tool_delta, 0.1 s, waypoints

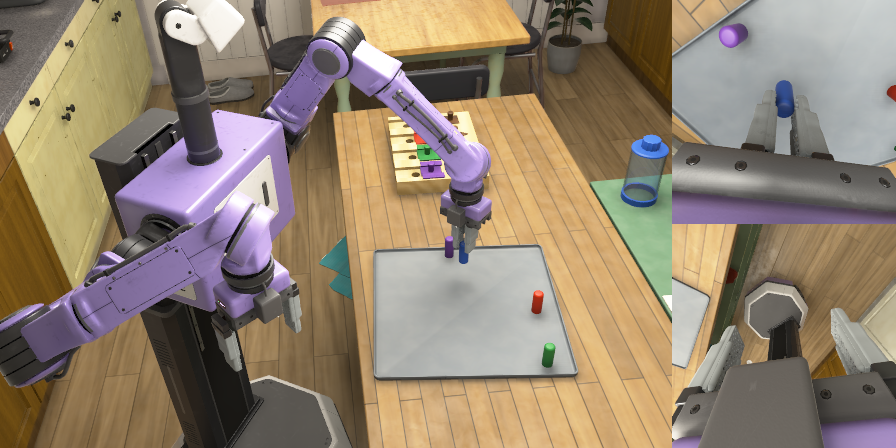R -163 742 677, 0 100 0, -77 0 -63, 94. L 199 976 1137, 0 100 0, 75 0 -66, 19. Base. Camera 1082, -5 62 78, 100 8 0

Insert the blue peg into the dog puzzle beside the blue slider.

R499499500500501500500 L539457471500500499481
